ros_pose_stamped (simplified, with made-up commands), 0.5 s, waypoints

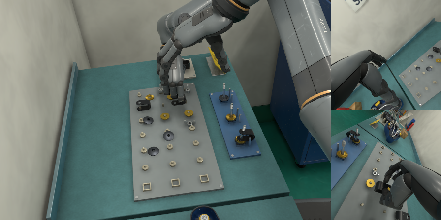R 544 -187 70, 1 -1 -100, 6 100 -1, 7, tips 17 28 108, 25 60 110, 6 45 64, -13 42 57. L 497 91 369, 0 0 -100, -100 0 0, 96, tips 17 13 122, 29 -106 123, 6 -107 125, -18 -107 121. Camera 516 642 753, 7 -75 -66, -100 -1 -8
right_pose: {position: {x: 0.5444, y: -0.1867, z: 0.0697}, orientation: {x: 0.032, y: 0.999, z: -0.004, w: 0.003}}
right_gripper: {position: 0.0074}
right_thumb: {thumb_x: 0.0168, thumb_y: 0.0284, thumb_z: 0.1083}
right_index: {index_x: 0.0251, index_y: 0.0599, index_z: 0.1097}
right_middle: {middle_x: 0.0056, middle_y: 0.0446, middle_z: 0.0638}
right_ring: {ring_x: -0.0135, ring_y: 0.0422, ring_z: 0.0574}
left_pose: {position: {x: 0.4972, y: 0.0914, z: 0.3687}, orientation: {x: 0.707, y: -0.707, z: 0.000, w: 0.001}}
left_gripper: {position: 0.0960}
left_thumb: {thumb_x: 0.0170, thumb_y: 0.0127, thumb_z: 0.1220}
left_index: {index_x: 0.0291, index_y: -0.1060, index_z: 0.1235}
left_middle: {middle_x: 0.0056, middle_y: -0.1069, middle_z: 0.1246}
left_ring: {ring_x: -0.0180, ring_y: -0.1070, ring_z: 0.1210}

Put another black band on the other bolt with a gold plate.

right_pose: {position: {x: 0.4397, y: -0.1361, z: 0.1057}, orientation: {x: 0.047, y: 0.999, z: -0.016, w: 0.002}}
right_gripper: {position: 0.0000}
right_thumb: {thumb_x: 0.0194, thumb_y: 0.0449, thumb_z: 0.1006}
right_index: {index_x: 0.0241, index_y: 0.0441, index_z: 0.1003}
right_middle: {middle_x: 0.0056, middle_y: 0.0446, middle_z: 0.0641}
right_ring: {ring_x: -0.0134, ring_y: 0.0422, ring_z: 0.0573}
left_pose: {position: {x: 0.4973, y: 0.0919, z: 0.3680}, orientation: {x: 0.707, y: -0.707, z: -0.001, w: 0.001}}
